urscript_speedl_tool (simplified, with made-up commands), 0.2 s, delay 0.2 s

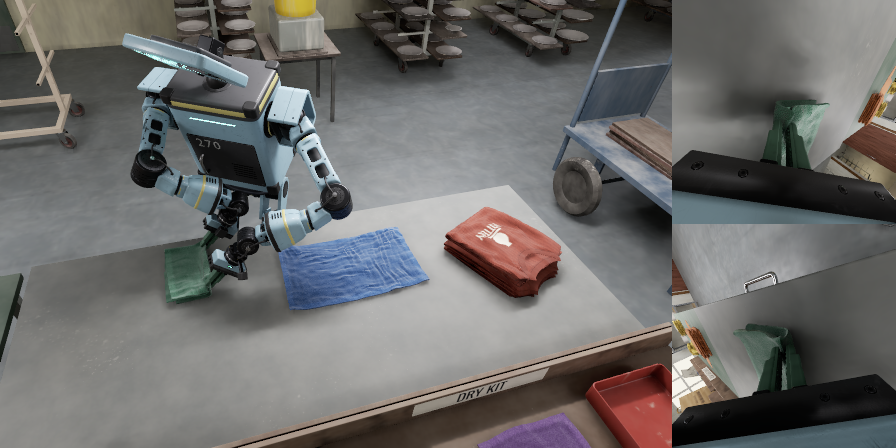R -443 1165 1202, -63 75 -21, 71 66 23, 8. L -388 1165 1018, -64 74 -21, -70 -68 -22, 7. Base. Camera 2004, 2 66 75, 100 -3 0

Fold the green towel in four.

right: speedl(in_tool([0.000, 0.003, 0.000, 0.00, 0.00, 0.00]), a=5)
right: rq_move(237)
left: speedl(in_tool([-0.001, -0.002, 0.000, 0.00, 0.00, 0.00]), a=5)
left: rq_move(239)
set_base([0.000, 0.000, 0.00])
